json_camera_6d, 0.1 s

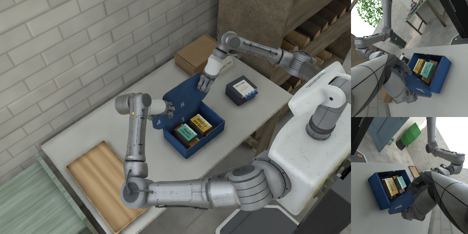R 147 -150 1556, -27 54 80, -38 70 -60, 54, tips 13 16 134, 25 86 135, 6 85 135, -11 87 131. L -64 1 1455, 5 31 95, -97 26 -3, 54, tips 13 -16 134, 25 -86 135, 7 -86 135, -12 -87 131. Base. Camera 2173, -4 -59 -81
{"right": {"position": [0.147, -0.150, 1.556], "rotation": [0.885, 0.465, -0.019, -0.381, 0.700, -0.604], "gripper": 0.054, "thumb": [0.013, 0.016, 0.134], "index": [0.025, 0.086, 0.135], "middle": [0.006, 0.085, 0.135], "ring": [-0.011, 0.087, 0.131]}, "left": {"position": [-0.064, 0.001, 1.455], "rotation": [0.252, 0.917, -0.310, -0.966, 0.256, -0.027], "gripper": 0.054, "thumb": [0.013, -0.016, 0.134], "index": [0.025, -0.086, 0.135], "middle": [0.007, -0.086, 0.135], "ring": [-0.012, -0.087, 0.131]}, "base": [0.000, 0.000, 0.000]}

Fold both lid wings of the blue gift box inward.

{"right": {"position": [0.149, -0.141, 1.547], "rotation": [0.718, 0.684, -0.129, -0.612, 0.531, -0.586], "gripper": 0.053, "thumb": [0.013, 0.016, 0.134], "index": [0.025, 0.085, 0.135], "middle": [0.006, 0.085, 0.135], "ring": [-0.011, 0.087, 0.131]}, "left": {"position": [-0.052, 0.003, 1.451], "rotation": [0.520, 0.826, -0.220, -0.854, 0.511, -0.100], "gripper": 0.053, "thumb": [0.013, -0.016, 0.134], "index": [0.025, -0.086, 0.136], "middle": [0.007, -0.086, 0.135], "ring": [-0.012, -0.086, 0.131]}, "base": [0.000, 0.000, 0.000]}
